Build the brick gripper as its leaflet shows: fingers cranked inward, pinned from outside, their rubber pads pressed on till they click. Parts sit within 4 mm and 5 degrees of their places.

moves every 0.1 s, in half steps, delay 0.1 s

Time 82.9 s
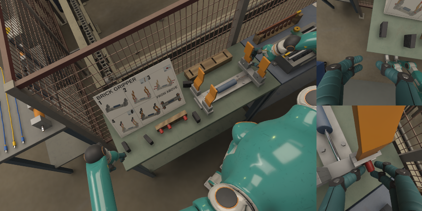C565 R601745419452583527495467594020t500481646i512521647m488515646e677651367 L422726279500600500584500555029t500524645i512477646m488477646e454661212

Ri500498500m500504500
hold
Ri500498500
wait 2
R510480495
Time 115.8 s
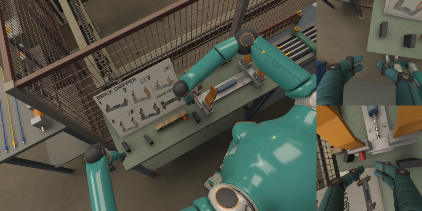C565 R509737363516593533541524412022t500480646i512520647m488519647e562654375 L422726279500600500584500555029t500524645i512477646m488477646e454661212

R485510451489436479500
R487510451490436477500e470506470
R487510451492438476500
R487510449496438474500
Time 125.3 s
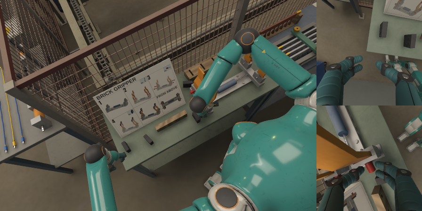C565 R527744351516592536507535407023t500480645i512520647m488521647e563653376 L422726279500600500584500555029t500524645i512477646m488477646e454661212

Rm500497500
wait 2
R495480492 L499508514t500501500
R491456485 L498518532
R491430485496500500500 L497530550
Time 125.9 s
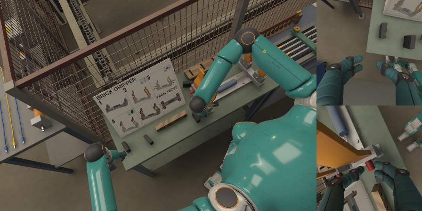C565 R526741350516592536507535407022t500480645i512519647m488519646e563652376 L422727282500600500584500555030t500524645i512477646m488477646e454662213

R493412488494502500500 L496538564
R500400496492502501500e536442502 L497542574
R504396502488502501500e544442505 L497544574
R506392504488504501500 L498544566
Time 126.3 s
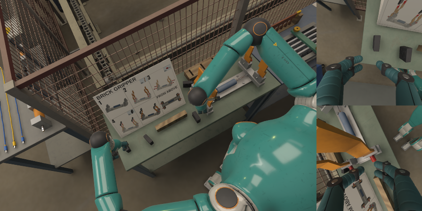C565 R525718348516594530506529405022t500480645i512519647m488519646e571638376 L421737298500600500584500555030t500525645i512477646m488477646e449670229

R510394505488504501500 L500544554500500500500
R521400511488504501500 L498536530
R539412517486504501500 L501532510
R564444526486504501500 L500518500
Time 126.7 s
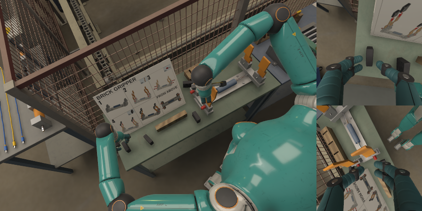C565 R530697350516597520502520402022t500480645i512519647m488519646e584630379 L421745305501600500584500555030t500525645i512477646m488477646e448675237

R587474534488504501500 L500506500
R599490539488504501500
R601490539488502501500
R599488537490502499500
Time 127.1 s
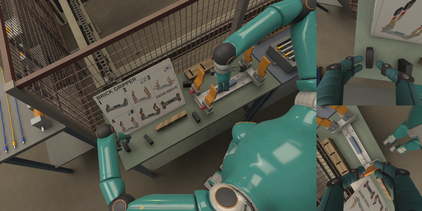C565 R551692358514598510500510401022t500480645i512519647m488519646e609631387 L421746306500600500584500555030t500525645i512477646m488477646e448676237

R597486538490504499500e621514506
R595486536490504501500
R589486534490502501500
R568492527492502501500
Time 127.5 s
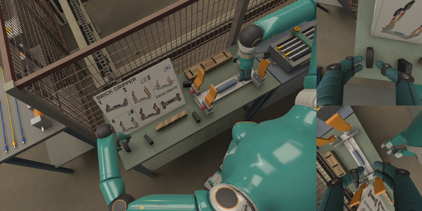C565 R572689366514599502498502400022t500480645i512519647m488519646e635635387 L421746305500600500584500555030t500525645i512477646m488477646e448675237

R545494519494502500500
R523496508
hold
hold
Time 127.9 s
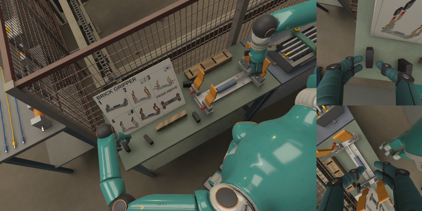C565 R578689369513599499497499400022t500480645i512519647m488519646e643638386 L421746305500600500584500555030t500525645i512477646m488477646e448675237

hold
hold
L502518500
L502536500
